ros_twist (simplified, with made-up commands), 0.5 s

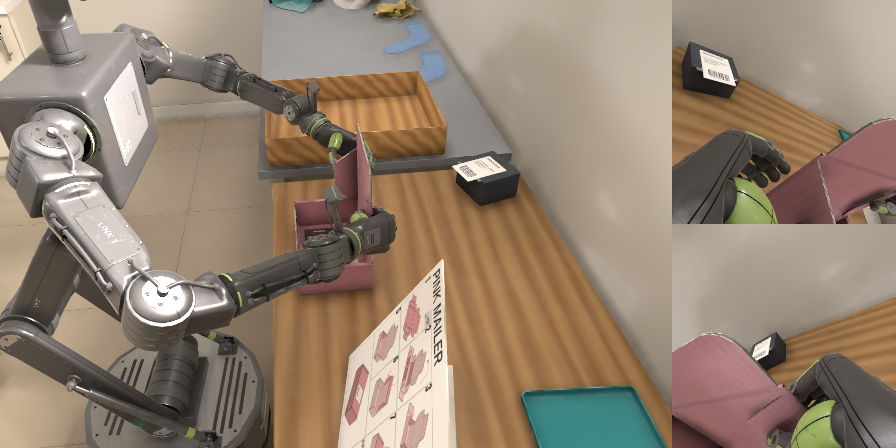R 563 -62 948, -7 94 -34, 100 6 -3, 3, tips 14 30 124, 21 48 124, 5 49 123, -12 51 121, -28 56 108. L 529 111 941, 10 -94 -33, -97 -16 16, 50, tips 15 -13 124, 21 -79 125, 4 -78 125, -12 -79 122, -27 -82 110. Base. Camera 510 -961 1639, -2 78 -62, 100 0 -3

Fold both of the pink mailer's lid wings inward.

right_twist: {linear: {x: 0.000, y: 0.000, z: 0.000}, angular: {x: 0.00, y: 0.00, z: 0.00}}
right_gripper: {position: 0.000}
right_thumb: {thumb_x: 0.000, thumb_y: 0.000, thumb_z: 0.000}
right_index: {index_x: 0.000, index_y: 0.000, index_z: 0.000}
right_middle: {middle_x: 0.000, middle_y: 0.000, middle_z: 0.000}
right_ring: {ring_x: 0.000, ring_y: 0.000, ring_z: 0.000}
right_little: {little_x: 0.000, little_y: 0.000, little_z: 0.000}
left_twist: {linear: {x: 0.008, y: -0.032, z: 0.004}, angular: {x: 0.02, y: -0.07, z: -0.04}}
left_gripper: {position: 0.039}
left_thumb: {thumb_x: -0.001, thumb_y: 0.004, thumb_z: 0.000}
left_index: {index_x: 0.000, index_y: 0.015, index_z: 0.000}
left_middle: {middle_x: 0.000, middle_y: 0.015, middle_z: 0.000}
left_ring: {ring_x: 0.000, ring_y: 0.017, ring_z: 0.000}
left_little: {little_x: 0.000, little_y: 0.009, little_z: 0.000}
cmd_vel: {linear: {x: 0.000, y: 0.000}, angular: {z: 0.000}}
